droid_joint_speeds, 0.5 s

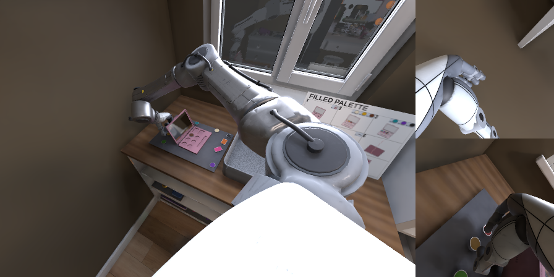R joints 82 42 -105 66 -111 78 -72, 692 -305 848, -16 -9 -98, 48 -88 0, 15, tips 16 28 122, 17 73 124, 7 47 80, -10 44 71. L joints -2 69 56 141 -120 90 -52, 451 427 1298, 89 -39 -23, -35 -92 18, 104, tips 9 10 133, 25 -112 135, 6 -113 135, -11 -113 131. Torso joints 753. Base. Head -44 48. Camera 112 -53 1449, 48 -46 -75, -69 -72 0

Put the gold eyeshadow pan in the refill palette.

[-0.01, 0.00, 0.00, -0.01, 0.00, -0.01, 0.00, 0.85, 0.000, 0.000, 0.000, 0.000, 0.000, 0.000, 0.000, 0.000, 0.000, 0.000, 0.000, 0.000, 0.00, 0.00, 0.00, 0.00, 0.00, 0.00, 0.00, 0.00, 0.000, 0.000, 0.000, 0.000, 0.000, 0.000, 0.000, 0.000, 0.000, 0.000, 0.000, 0.000, 0.000, 0.000, 0.000, 0.000, 0.00, 0.00]
